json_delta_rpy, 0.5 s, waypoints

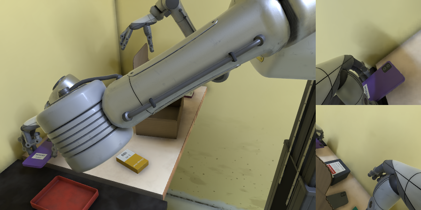R 521 -354 241, 12 8 -99, 97 19 13, 104, tips 9 -10 133, 25 112 135, 7 113 135, -11 113 131. L 708 128 57, 5 20 -98, -100 1 -5, 58, tips 12 -13 134, 26 -87 135, 7 -87 135, -11 -47 60. Base. Camera 257 636 544, 16 -85 -50, -99 -17 -1

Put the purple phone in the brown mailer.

{"right": {"position": {"x": 0.3, "y": -0.5, "z": 0.0}, "rotation": {"roll": -0.1, "pitch": -0.1, "yaw": 0.0}}, "left": {"position": {"x": 0.6, "y": -0.1, "z": 23.5}, "rotation": {"roll": -0.4, "pitch": 0.2, "yaw": -0.1}, "grip": 0.42, "thumb": {"thumb_x": 1.0, "thumb_y": -20.0, "thumb_z": -2.0}, "index": {"index_x": -1.0, "index_y": 9.9, "index_z": -1.0}, "middle": {"middle_x": -0.5, "middle_y": 8.8, "middle_z": -1.9}, "ring": {"ring_x": 0.0, "ring_y": 0.5, "ring_z": -0.1}}, "base": {"forward": -0.4, "left": -0.6, "turn_left": 0.0}}
